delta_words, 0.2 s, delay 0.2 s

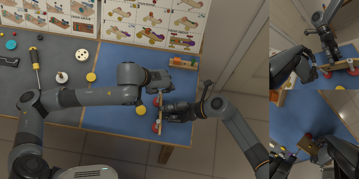R 103 1211 388, -100 1 5, 1 100 -1, 51, tips 16 36 123, 29 103 123, 6 103 124, -13 40 67. L 95 1172 445, 5 100 0, -96 5 -29, 2, tips 17 -32 107, 25 -56 109, 6 -44 65, -13 -41 58. Camera 1289, 0 93 36, 100 0 0

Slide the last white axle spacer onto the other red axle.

R right 0 close 15t503518493i499490502m500491501r500500500 L down 4 close 2t501497499i500503498m500500500r500500500
